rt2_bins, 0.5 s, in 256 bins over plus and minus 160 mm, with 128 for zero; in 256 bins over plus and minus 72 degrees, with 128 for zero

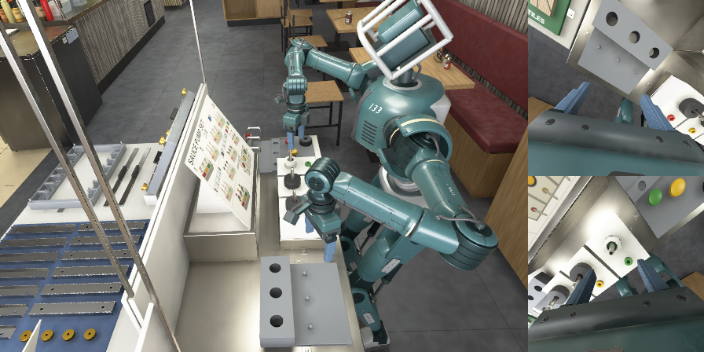R 346 -72 246, 0 0 -100, -49 -87 0, 73. L 323 411 250, 0 0 -100, 35 -94 0, 90. Base. Camera 418 992 913, 4 -79 -61, -100 0 -6

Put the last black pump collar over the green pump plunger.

0 110 40 109 128 128 130 85 128 128 128 128 128 128 46 128 128 128
